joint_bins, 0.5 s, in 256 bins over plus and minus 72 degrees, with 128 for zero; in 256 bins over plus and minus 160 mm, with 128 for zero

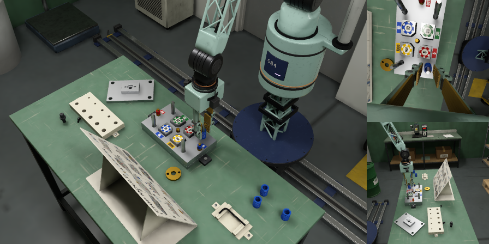R joints -7 40 116 0 23 97, 709 87 89, 0 0 -100, -100 0 0, 38. Torso joints 167. Base. Camera 1390 741 1198, -44 -50 -75, -74 67 -1

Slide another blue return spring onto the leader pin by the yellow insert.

128 122 127 128 135 128 55 128 128 128 128
